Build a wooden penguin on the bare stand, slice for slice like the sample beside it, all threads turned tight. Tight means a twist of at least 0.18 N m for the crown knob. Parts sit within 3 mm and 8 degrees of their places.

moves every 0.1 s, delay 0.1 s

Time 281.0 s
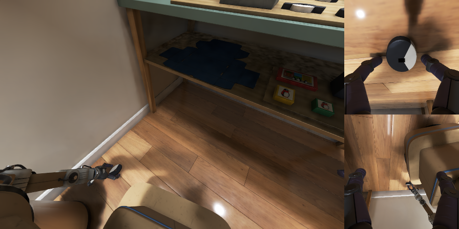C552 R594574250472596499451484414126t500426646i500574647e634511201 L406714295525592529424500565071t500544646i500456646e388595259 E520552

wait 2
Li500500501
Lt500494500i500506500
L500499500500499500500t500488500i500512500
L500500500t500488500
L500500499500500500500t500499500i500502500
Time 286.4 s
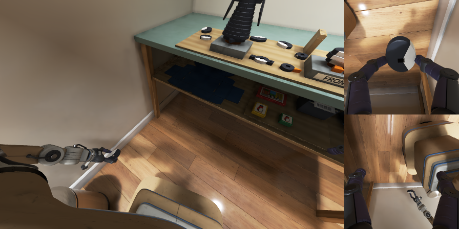C552 R599574264472596499451485414126t500426646i500574647e634510213 L411681310525592530424500565048t500531645i500467646e371567272 E520552

R500477499e497476501 L500476499e500480497
R500478500e497477501 L500477499e500481497
R500480500e498479501 L500479499e500483497
R500479499e498479501 L500479499e500482498
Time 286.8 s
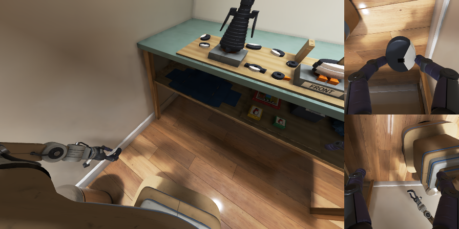C552 R600574267472596499451485414126t500426646i500574647e634510216 L412681312525592530424500565048t500531645i500467646e372568273 E520552

R500478499e498478501 L500478499e500481497
R500478499e498478502 L500478498e500481497
R500481499e498479502 L500481498e501484497
R500484499e499480502 L500484499e502486496
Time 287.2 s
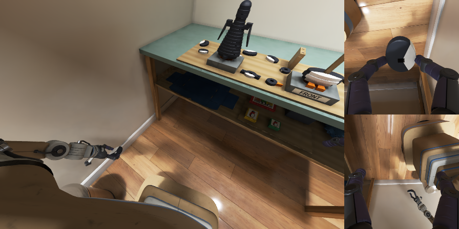C552 R601575269472596499451485414126t500426646i500574647e634510218 L413682314525592530424500565048t500531645i500467646e372569274 E520552

R500489499500500500500e499486502 L500488499499500500500e502491496
L500493499
hold
L500498500
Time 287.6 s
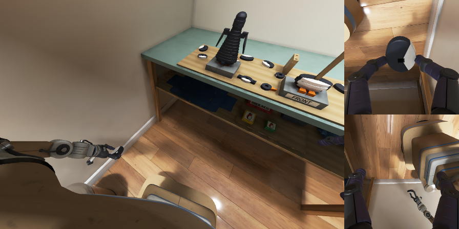C552 R602577271472596499451485414126t500426646i500574647e635511220 L413684316525592529424500565048t500531645i500467646e374572274 E520552

hold
hold
hold
R500497499 L500496500
R500493499e499493502 L500493500e500495499
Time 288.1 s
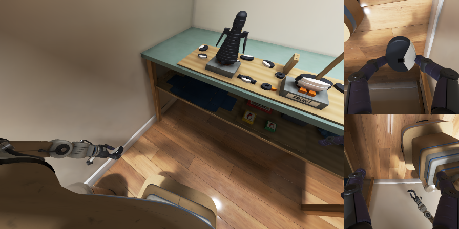C552 R602577271472596499451485414126t500426646i500574647e635511219 L413684316525592529424500565048t500531645i500467646e373571274 E520552

R500488499e498488501 L500488500e500491498
R500483499e498483501 L500483500e500486498
R500480499e498481501 L500479499e500482498
R500475499e498477501 L500474500501500500500e499478498
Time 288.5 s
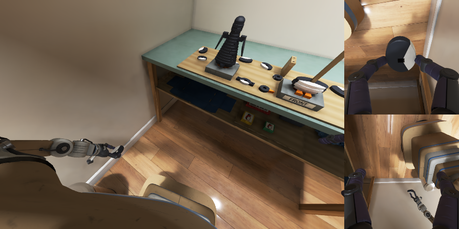C552 R602576272472596499451485414126t500426646i500574647e634511220 L414683317525592529424500565048t500531645i500467646e374572275 E520552

R500472498e497475501 L500472500e499476499
R500474499e497475501 L500474500e499477499
R500477499e498477501 L500476499e500480499
R500478499e498479501 L500478499e500481498
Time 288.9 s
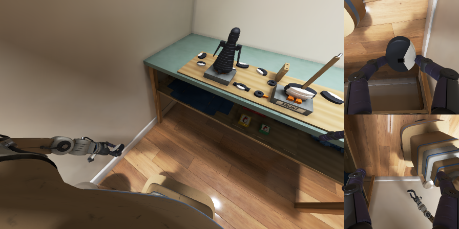C552 R603575274472596499451485414126t500426646i500574647e634511222 L414682319525592530424500565048t500531645i500467646e374572276 E520552

R500477499e498478501 L500477500e500480499
R500479499e498479501 L500479499e501482499
R500478499e498478501 L500477500e500481499
R500479499e498479501 L500478499e500481498
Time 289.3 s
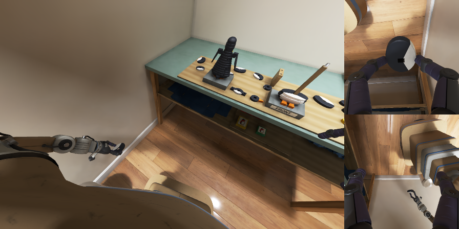C552 R603575275472596499451485414126t500426646i500574647e634511223 L415682321525592530424500565048t500531645i500467646e374572277 E520552

R500480499e499480501 L500479499e501482499
R500479499e499479501 L500478499e501481499
R500476499e498477501 L501476500e500479499
R500478499e498478501 L500478499e500481499
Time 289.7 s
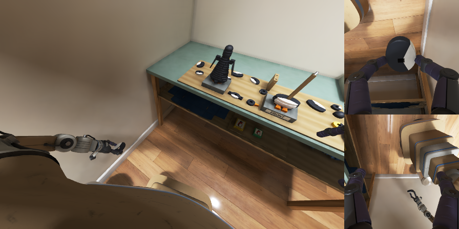C552 R604575277472596499451485414126t500426646i500574647e634511225 L415682322525592530424500565048t500531645i500467646e375573277 E520552

R500480499e499480501 L500480499e501482499
R500478499e499479501 L500478499e500480499
R500477499e499478501 L500476499e500480499
R500479498e499479501 L500477499e501480499
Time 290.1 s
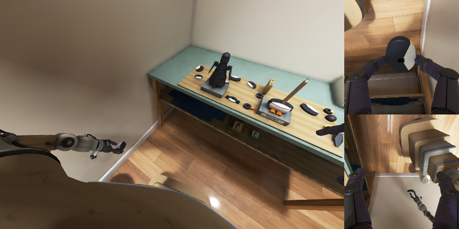C552 R604575278472596499451485414126t500426646i500574647e634511226 L416682323525592530424500565048t500531645i500467646e375573278 E520552

R500478499e499478501 L500477499e501480499
R501477499e498478502 L500477499e500480499
R500478499e498479502 L500478499e501481499
R500480498e499480501 L500479498e501482499
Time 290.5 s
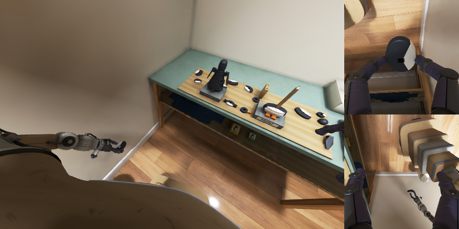C552 R605575279472596499451485414126t500426646i500574647e634510227 L416682324525592530424500565048t500531645i500467646e375574278 E520552

R500480499e499479501 L500480499e502482499
R500484499e500481502 L500484499e503486499
R500489499e500487502 L500488499e503490499
L500494499499500500500e501496500
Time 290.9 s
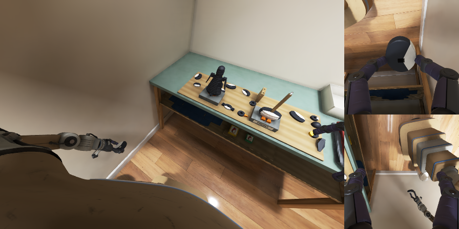C552 R605577280472596499451485414126t500426646i500574647e634511228 L416684325525592530424500565048t500531645i500467646e376575278 E520552

hold
hold
L500497499
hold
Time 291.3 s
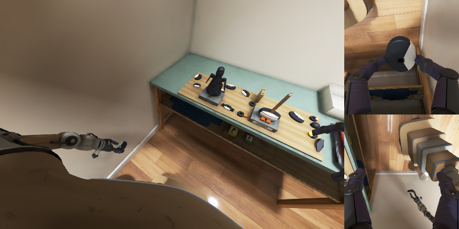C552 R605577280472596499451485414126t500426646i500574647e634510227 L416684325525592529424501565048t500531645i500467646e376575278 E520552

hold
L506495501
L514489503
L524482507501505500500
L532476510501512500500
